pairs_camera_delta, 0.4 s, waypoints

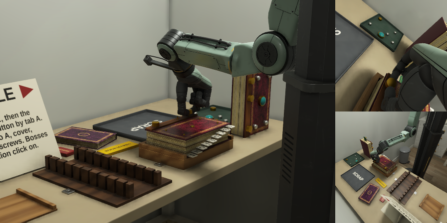R 70 12 1700, -3 97 26, 62 -19 76, 6, tips 22 38 129, 24 72 130, 8 54 76, -14 52 68. Base. Camera 535, 1 -97 -26

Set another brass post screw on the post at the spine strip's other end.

position x=-2 y=+0 z=-2 rotation rx=-1.0 ry=+34.8 rz=+8.8 grip=-6 thumb thumb_x=+1 thumb_y=+8 thumb_z=-3 index index_x=+1 index_y=-7 index_z=-3 middle middle_x=+0 middle_y=+0 middle_z=+0 ring ring_x=+0 ring_y=+0 ring_z=+0 | base forward=+0 left=+0 turn_left=+0.0
